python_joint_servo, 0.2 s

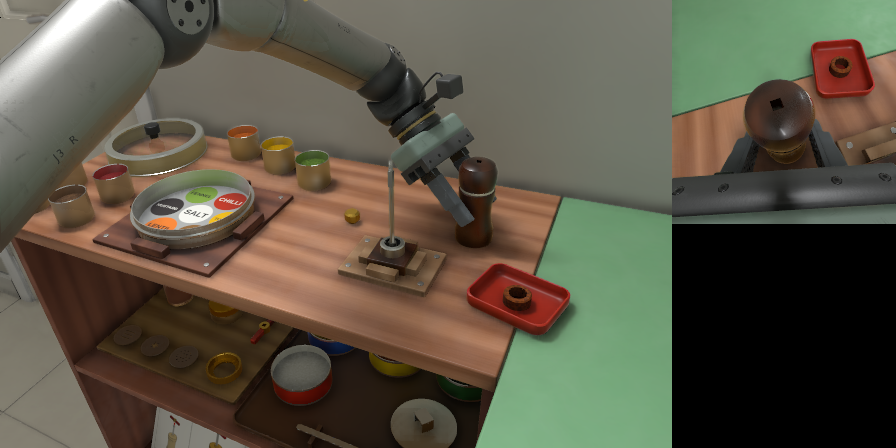R joints 5 60 -5 61 -43 70 -65, 672 -246 52, -17 -69 -71, -97 24 0, 51. Torso joints 459. Camera 23 -405 462, 72 42 -55, 46 -88 -7
arm.servo_j([0.092, 1.052, -0.092, 1.070, -0.754, 1.227, -1.133])
arm.gripper.move(0.051)
torso.move(0.459)

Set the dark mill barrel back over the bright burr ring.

arm.gripper.move(0.011)
